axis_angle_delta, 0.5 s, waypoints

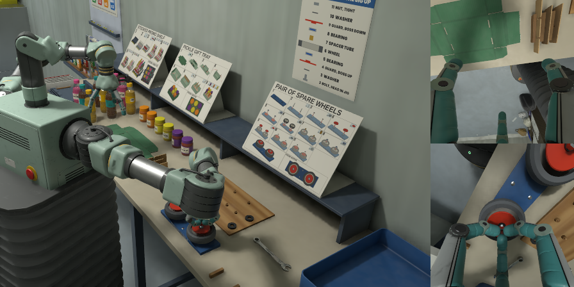R 262 -434 67, 0 1 -100, 96 -28 0, 7, tips 0 -12 133, 10 5 133, -10 5 133. L 478 191 250, 0 0 -100, 0 -100 0, 142, tips 0 82 147, 71 -41 147, -71 -41 147. Base. Camera -640 -1026 923, 76 46 -46, 54 -84 4

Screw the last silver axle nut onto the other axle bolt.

right position: 0.0 0.0 -0.6; gripper: 0.0; thumb: 0.0 0.4 -0.3; index: -0.7 -0.4 -0.5; middle: 0.8 -0.3 -0.6
left position: 0.0 0.0 0.0; rotation: -0.85 -0.53 0.07 0.1
base: 0.0 -0.1 0.0
